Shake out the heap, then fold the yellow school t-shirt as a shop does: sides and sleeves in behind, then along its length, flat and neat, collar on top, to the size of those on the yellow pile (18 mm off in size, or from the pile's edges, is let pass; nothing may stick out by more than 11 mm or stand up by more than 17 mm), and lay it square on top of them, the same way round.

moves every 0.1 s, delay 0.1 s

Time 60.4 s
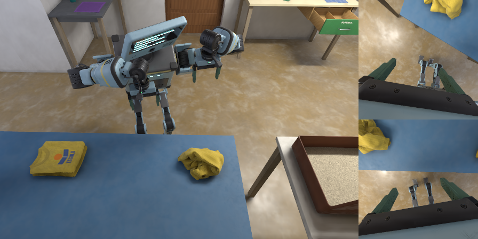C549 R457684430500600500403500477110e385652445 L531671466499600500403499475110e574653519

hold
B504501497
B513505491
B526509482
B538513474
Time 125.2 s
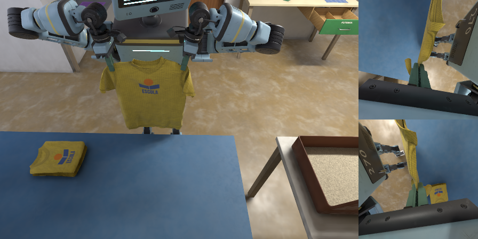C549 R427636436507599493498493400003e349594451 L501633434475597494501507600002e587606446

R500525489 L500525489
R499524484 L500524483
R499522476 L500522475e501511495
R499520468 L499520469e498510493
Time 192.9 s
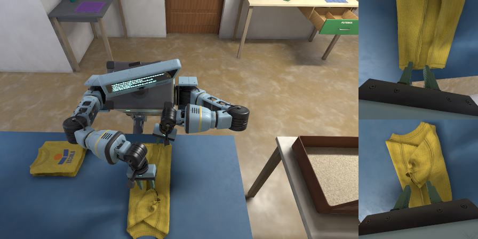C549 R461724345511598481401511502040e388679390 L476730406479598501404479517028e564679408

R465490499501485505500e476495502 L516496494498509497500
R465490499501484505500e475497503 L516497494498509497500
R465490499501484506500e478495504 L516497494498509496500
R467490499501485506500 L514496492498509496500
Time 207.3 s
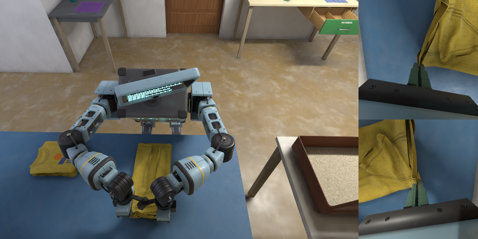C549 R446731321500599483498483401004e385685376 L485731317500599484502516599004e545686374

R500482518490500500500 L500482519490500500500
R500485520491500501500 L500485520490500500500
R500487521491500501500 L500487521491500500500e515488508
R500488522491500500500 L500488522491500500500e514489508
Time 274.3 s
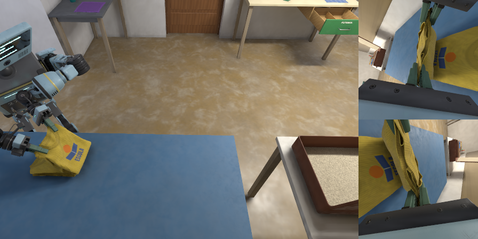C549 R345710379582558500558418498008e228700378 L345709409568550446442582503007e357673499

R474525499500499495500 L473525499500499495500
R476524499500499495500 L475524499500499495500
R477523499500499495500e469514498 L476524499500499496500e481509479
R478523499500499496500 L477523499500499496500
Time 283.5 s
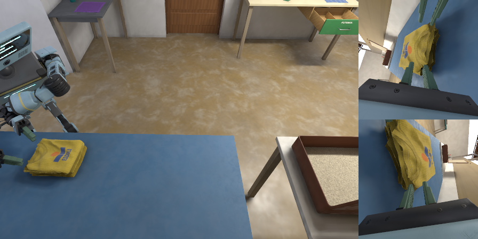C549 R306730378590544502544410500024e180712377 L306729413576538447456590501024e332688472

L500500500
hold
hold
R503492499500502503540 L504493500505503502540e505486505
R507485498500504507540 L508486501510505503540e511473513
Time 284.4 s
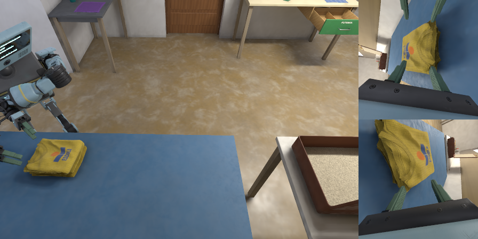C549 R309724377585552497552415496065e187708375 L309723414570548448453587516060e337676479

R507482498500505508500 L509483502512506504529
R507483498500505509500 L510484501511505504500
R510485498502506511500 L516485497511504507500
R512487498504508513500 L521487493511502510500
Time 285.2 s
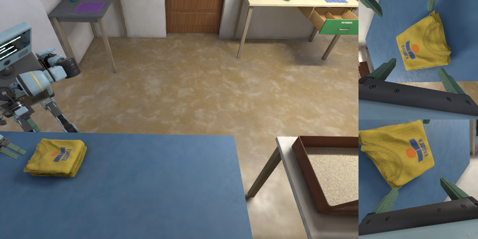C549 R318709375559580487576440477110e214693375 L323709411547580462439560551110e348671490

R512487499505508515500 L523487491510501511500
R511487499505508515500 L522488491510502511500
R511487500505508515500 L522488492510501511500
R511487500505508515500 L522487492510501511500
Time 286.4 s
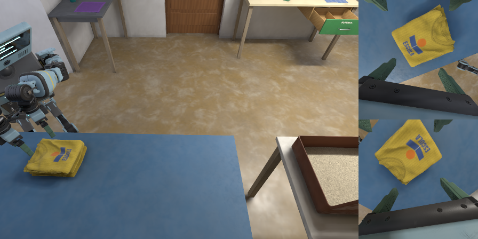C549 R328696376512599493586486450110e253674396 L344696403510599491427514567110e336671480

R497503500500499500460 L495504501500499500460
R487513499501495501460 L481513506500493501460
R478522497501491502460e475512477 L468521510501487502460e516507509
R475525496501490503460e473514477 L462524511501485502460
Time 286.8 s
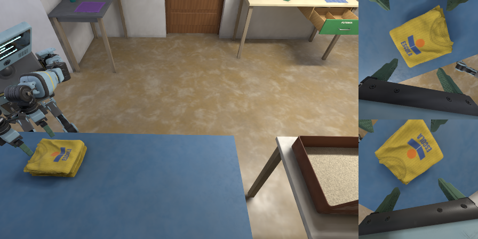C549 R325699376512599494587487453093e250676393 L340699405510599491424513563095e339673481

R475525497501490503460e474516480 L461525512502485503460
R475526498501490503460e475517482 L462526512502485504460
R475526497502490503460e476516484 L462526511501485503460
R475524497502490503465e476513487 L462524511501485503463
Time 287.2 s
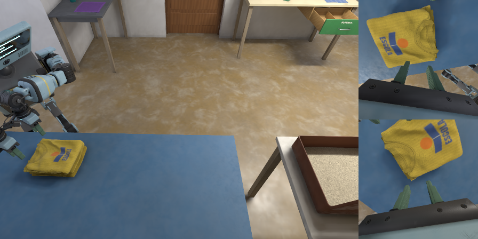C549 R314710374508600496594491467035e238682384 L324711410508600496411509545037e343677483

R477524498501490503500 L465524511501486503500
R482528498501490503500 L474527510502487503500
R488528497501491503500 L484528508501488504500
R490528498501491503500 L488528507501489504500
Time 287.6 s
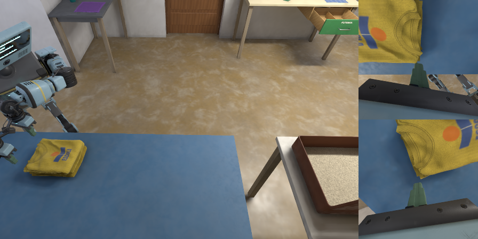C549 R304722373504600499598496482000e229689379 L309722414505600499403505525000e343682481

R491529499501492503500 L489530506501490503500
R494535499500496502500 L493535503
R498535500 L498534501500499501500e504516500
R500521500 L501520500
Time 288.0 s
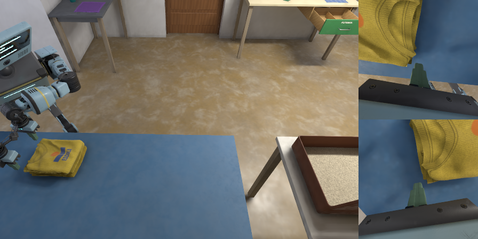C549 R301733372500600500600500492000e226696377 L305734416501600500401501511000e346690481

hold
hold
L500500500
R501500500
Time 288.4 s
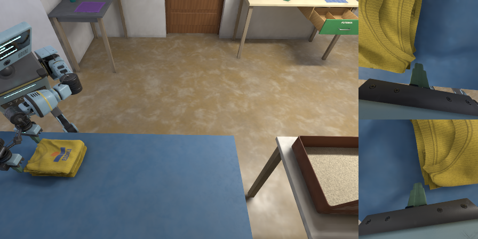C549 R301741372500600500600500492000e225699377 L305741416500600500401500511000e346692481

R504500500 L503500500
R506500500 L505500500
R507500500 L505500500
R507500500 L505500500
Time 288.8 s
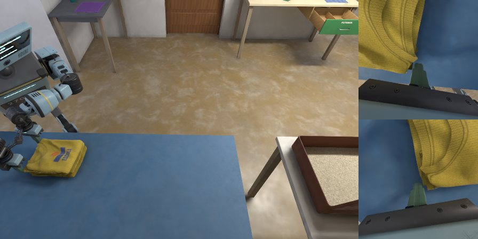C549 R303741372500600500600500492000e226699377 L306741416500600500401500511000e347692482

R506500500e506496502 L505500500
R506500500 L505500500
R506500500 L505500499
R506500500 L505500499
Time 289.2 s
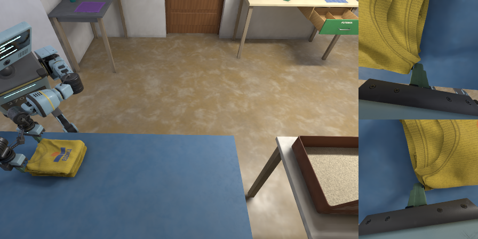C549 R305741372500600500600500492000e229698378 L308741416500600500401500511000e348692482

hold
R501500499
hold
hold
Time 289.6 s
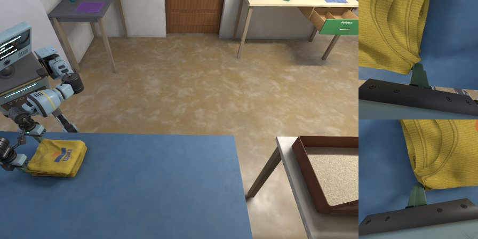C549 R307741372500600500600500492000e231698379 L309741416500600500401500511000e348693483

hold
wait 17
R494498501 L495498500
R490493501 L490493500
R493476499500503499500 L492476499500504499500
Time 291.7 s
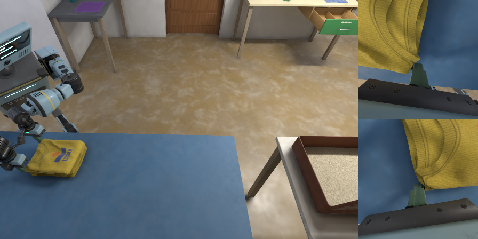C549 R305740372500600500600500492000e230698378 L308740416500600500401500511000e348692482

R501461500500506498500 L501461497500508498500
R512460502499508497500 L517461494499511497500
R521468505499510497500 L529469492499514497500
R526472505499511497500e521481511 L535472491498515497500e503483506
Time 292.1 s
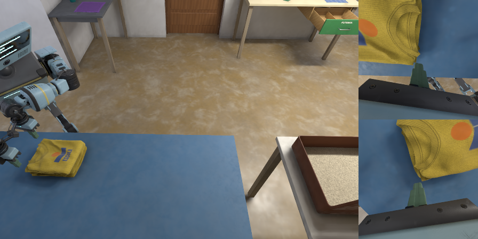C549 R307725373504600499598496483000e230692379 L311725414503600499403504525000e345686482

R526473505499511496500 L536472491498515496500
R525472505499511496500 L536472491498515496500
R525472504499510496500 L535473490498516496500
R525472504498510496500 L535473490498516495500
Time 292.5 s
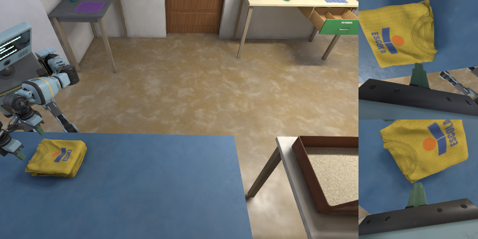C549 R318713375509600497594491467000e240684384 L327713410507600495412509546000e346679484

R523474504498510496500 L532474491499514496500
R514484503499506498500 L519484494499508497500
L506495498500503499500
hold
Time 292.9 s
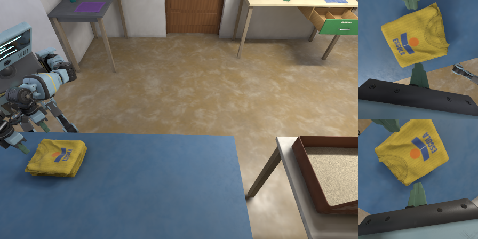C549 R326704377512599494589486457000e249678392 L338704407511599492421514560000e344675484

hold
R515508491498497494500
R529517483496493488500
R533521479495491486500 L501501499
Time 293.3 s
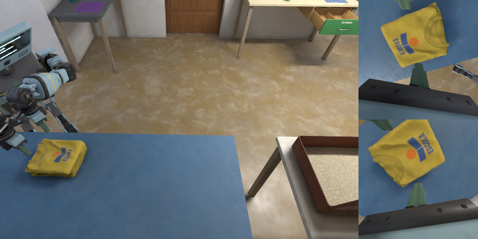C549 R331706374518598492589480460000e249679392 L337704408511599492421514560000e344675484

R533519479495491486500e505512499
R534518480494491486500
R534519482494491486500
R534524485496492486500
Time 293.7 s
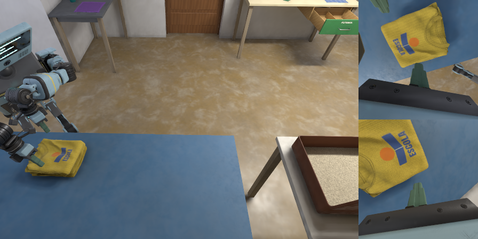C549 R345715365539591489588459474000e252685392 L338704407511599492421514560000e343675484

R534529488497494487500
R534531491497495487500
R533530493497496488500
R523531496498498492500
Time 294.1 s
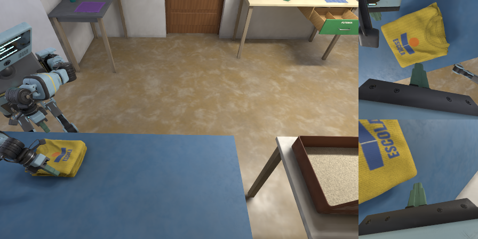C549 R358725361555583489581444483000e258695395 L338704407511599492421514560000e343675484

R512530500
R505519500
hold
R500500501
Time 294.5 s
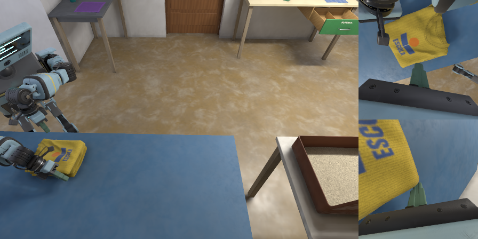C549 R365737359560579489578439486000e262702398 L338704407511599492421514560000e343675484

R500500501
hold
R500500503
R500500505
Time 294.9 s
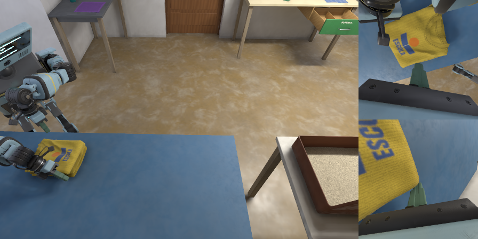C549 R365737360561579489578438486000e262702398 L338704407511599492421514560000e343675484

R500500505
R500500505
R500500506
R500500506
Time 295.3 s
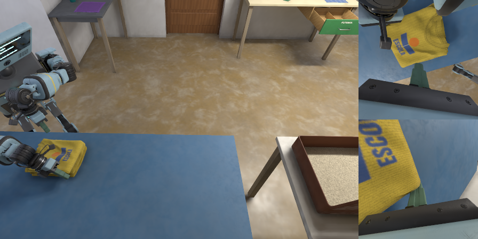C549 R365737362561579489578438486000e260703397 L338704407511599492421514560000e343675484

R501500506
R501500505
R500500503
hold
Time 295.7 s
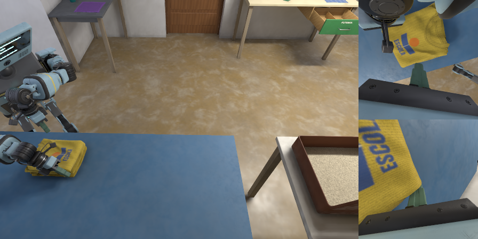C549 R365737365561579489578438486000e260703396 L338704407511599492421514560000e343675484

hold
hold
R500500502
R500499503
R500499503
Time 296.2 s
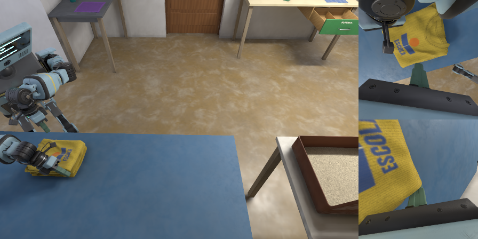C549 R365737365561579489578438486000e259703396 L338704407511599492421514560000e343675484

R500499503
hold
hold
hold
R500500495
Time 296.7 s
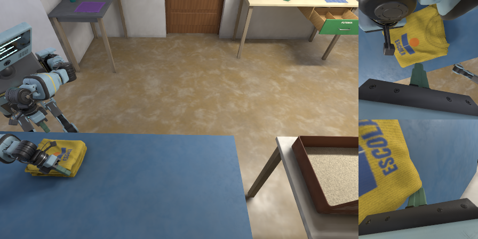C549 R365737366560579489578439486000e259703395 L338704407511599492421514560000e343675484

R500499490
R500499487
R499497488
R499487493
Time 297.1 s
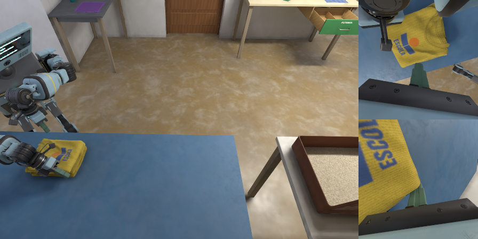C549 R365737362560579489578439486000e260702397 L338704407511599492421514560000e343675484

R498478498
R499483500
hold
hold
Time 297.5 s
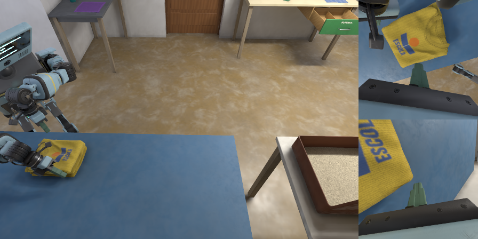C549 R364730361561579489577438486000e261699398 L338704407511599492421514560000e343675484

hold
R489487506501503505500e494486494
R479474511502506510500e491476493
R475468511503507512500
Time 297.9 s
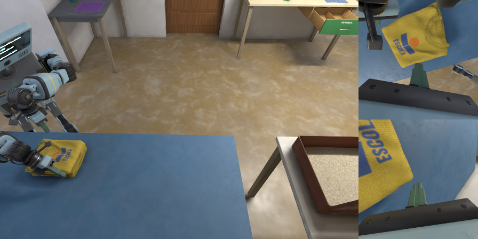C549 R364730361560580489578439485000e260696397 L338704407511599492421513560000e343675484

R475472513504506513500
R473479515504506514500
R471485517504507514500
R469488518505507514500
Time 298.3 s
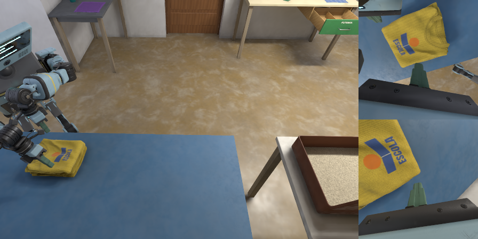C549 R351716368540591488587458473000e258687397 L338704407511599492421513560000e344675484

R471490517505506513500
R482494511503504509500
R494498504
hold
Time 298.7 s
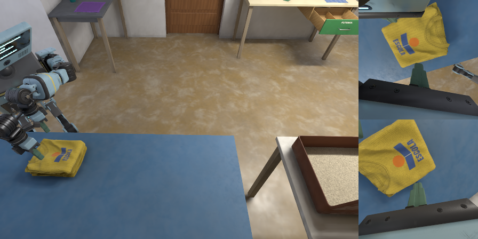C549 R340711374523597490590475463000e256682396 L338704407511599492421514560000e344675484

hold
L503502506495505496540
L507504512491510493540
L509505516489511492540e532502533
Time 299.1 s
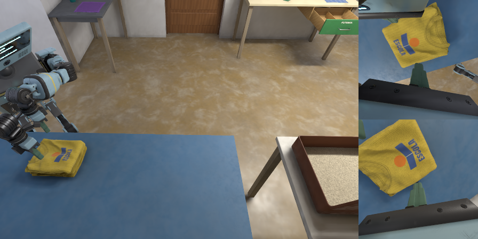C549 R340711374522597491590476463000e257682396 L338704408513599489423517562000e346675486

L508505515489511493540
L507505515490511493540
L507505514490511492526
L507504515490511492500
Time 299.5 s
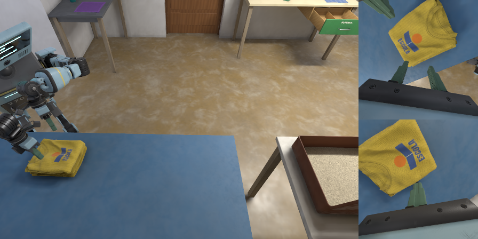C549 R340711374522597491590476463000e257682396 L342707415521593470438536569058e359677500

L506504515490511493500
L506504515490511493500
L507504515490511492500
L507504515490511492500
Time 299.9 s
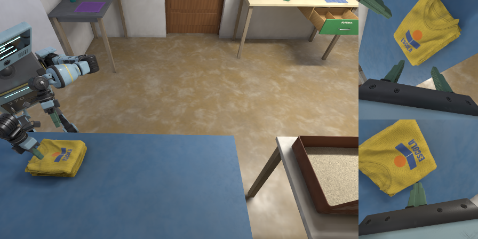C549 R340711374522597491590476463000e257682396 L345709422525584452455554571070e367681513

L506505515489511493500e513512534
Re501500500 L506508514488511495500e512515537
L506511513487510497500
L506513513487510499500
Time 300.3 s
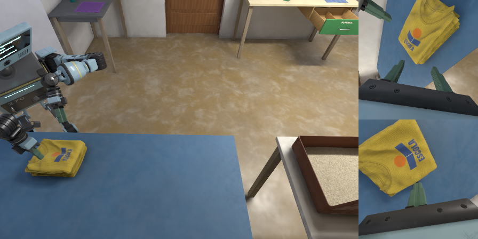C549 R340712374522597491590476463000e257682396 L348711428524572435474570567070e373687529

L506513513487510499500
L505513514486510499500
L505513514486510499500
L505512514487510499500
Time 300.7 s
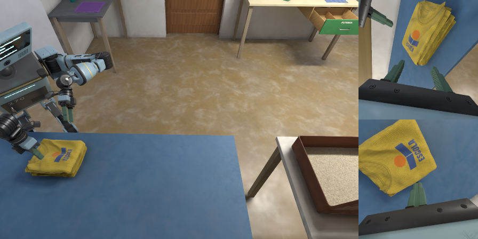C549 R340711374522597491590476463000e257682396 L350717434514556418485583554070e376698547

L505512514487511499500
L505512514486511498500
L505512515486510498500
L504513515486510499500
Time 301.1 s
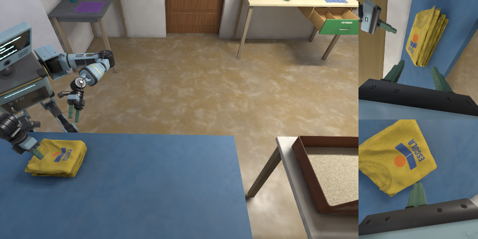C549 R340711374522597491590476463000e257682396 L353723440502537407494593537070e374706565

L504512515486511499500
L505512515486511499500
L505511515488510499500
L502507509492506500500
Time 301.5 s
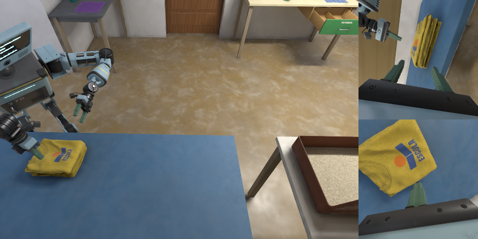C549 R340711374522597491590476463000e257682396 L355728447487517402501599517070e369710577

L500501503497502500500
hold
hold
R498513509499501498500 L500500499
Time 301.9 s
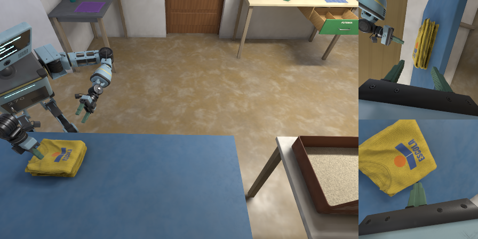C549 R340711374522597491590476463000e257682396 L356730449482510402502599510070e368710579

R495527519499502496500e476515477
R492533522499502496500
R492531521499502496500
R495529514
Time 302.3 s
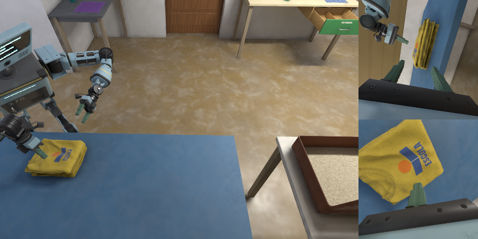C549 R338721381526596488588471462000e249688389 L355730449482511402502599510070e368711579

R497526506
R499520501
R500514500
R500510500
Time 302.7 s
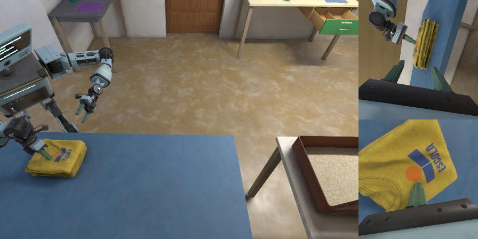C549 R337732384528595487587469461000e246694386 L356730449482511402502599510070e368711579

R500509500
R500506500
hold
hold
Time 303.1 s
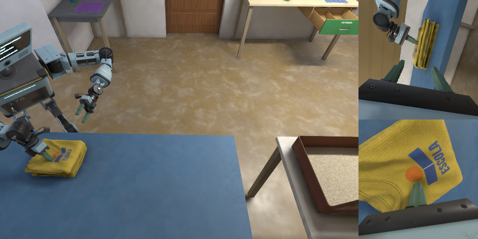C549 R337735384528595487587469461000e246696386 L356730449482511402502599510070e368711579

hold
R500488500
R502476499500500499500
R517479495498500496500
R532489490496500493500e517495513
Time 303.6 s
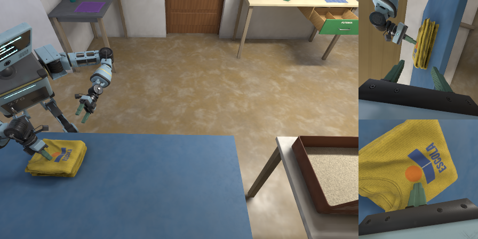C549 R337730384529595487586469461000e246694386 L356730449482511402502599510070e368711579

R539494488496500491500e522496516
R539495488496500491500
R536501488497500494500
R532507487
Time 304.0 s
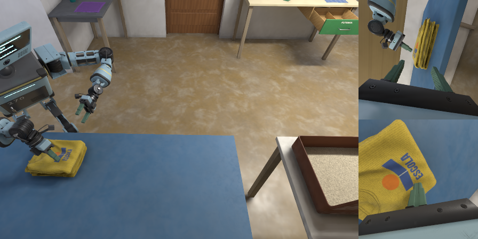C549 R350727380538591483583458463000e255692393 L356730449482510402502599510070e368710579

R522512490
R510515496
R502515499
R500515500
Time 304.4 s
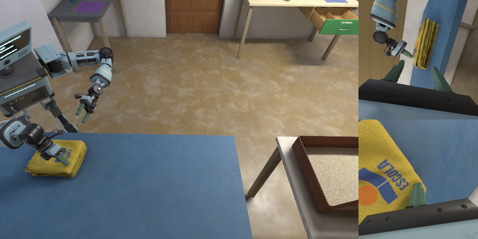C549 R362731376541589482581455463000e265694402 L356730449482511402502599510070e368710579

R500512500
hold
hold
hold
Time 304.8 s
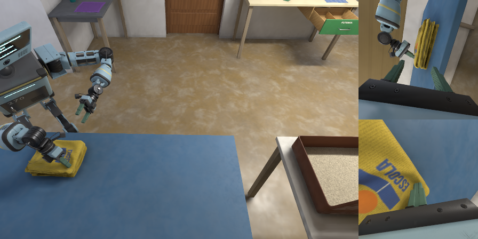C549 R362735376542589482581455463000e264697401 L355730449482511402502599510070e368710579

R499500500
R498492500
R497482501
R494474503
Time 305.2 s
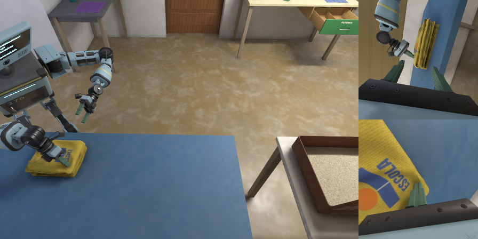C549 R361733376541589481581455463000e264696401 L356730449482511402502599510070e368710579

R490472505
R493482503
R498495501
hold
